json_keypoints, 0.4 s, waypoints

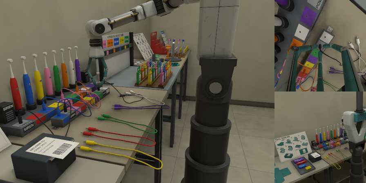R 570 -358 74, 0 0 -100, -100 1 0, 22, tips 0 -17 200, 15 9 200, -15 8 200. Base. Camera 45 644 391, 28 -91 -31, -96 -29 -1
{"arm": {"points": [570.0, -357.9, 193.7, 590.8, -358.3, 73.7, 548.8, -358.0, 73.7], "thumb": [0.0, -17.1, 199.8], "index": [15.2, 9.0, 199.6], "middle": [-15.1, 8.5, 199.9]}, "base": [0.0, 0.0, 0.000]}

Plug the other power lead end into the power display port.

{"arm": {"points": [570.0, -357.8, 253.7, 590.9, -358.3, 133.7, 548.8, -358.0, 133.7], "index": [15.0, 8.5, 199.7]}, "base": [-0.1, -0.5, 0.000]}
